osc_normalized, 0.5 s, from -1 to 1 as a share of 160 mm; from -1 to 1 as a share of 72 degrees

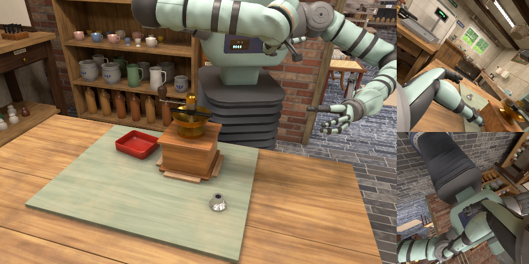R 317 46 305, -52 85 -13, -68 -50 -53, 81, tips 13 -10 103, 18 89 104, 3 90 105. L 478 87 162, -8 -99 -7, -100 8 0, 81, tips 13 10 103, 18 -89 104, 3 -90 105. Base. Camera 1078 -290 488, -86 10 -51, 10 99 2

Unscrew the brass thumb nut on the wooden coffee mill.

[0.415, -0.292, -0.395, -0.408, -0.487, 0.244, -1.00, 0.000, 0.000, 0.000, 0.000, 0.000, 0.000, 0.000, 0.000, 0.000, 0.000, 0.000, 0.000, 0.000, 0.000, 0.000, -1.00, 0.000, 0.000, 0.000, 0.000, 0.000, 0.000, 0.000, 0.000, 0.000, 0.000, 0.000, 0.000]
